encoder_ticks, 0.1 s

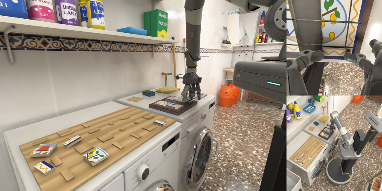R joints 55 50 -28 106 32 39 9, 169 -516 45, 0 -1 -100, -63 -78 1, 46, tips 0 -37 159, 30 95 176, 0 33 160, -30 94 176. Torso joints 874. Base. Camera 425 402 324, 5 -96 -27, -100 -4 -1
2674,2619,1724,3259,2409,2487,2147,46,0,-37,159,30,95,176,0,33,160,-30,94,176,874,0,0,2048

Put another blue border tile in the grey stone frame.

2675,2623,1727,3258,2412,2483,2147,31,0,-30,156,30,95,176,0,24,157,-30,95,176,874,0,0,2048
